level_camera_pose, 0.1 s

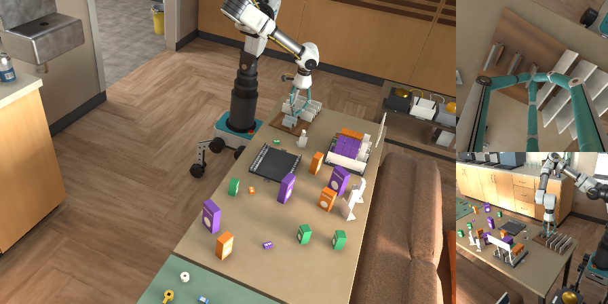R 385 933 1472, -1 100 0, 51 1 86, 2, tips 0 -8 200, 6 4 199, -5 4 200. Base. Camera 1781, 5 63 78, 100 -8 0
R596733618499600500551501586002t500500500i500500500m500500500 B500500500

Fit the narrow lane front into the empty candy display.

R596731618499600500551501586010t500516493i483489491m517489491
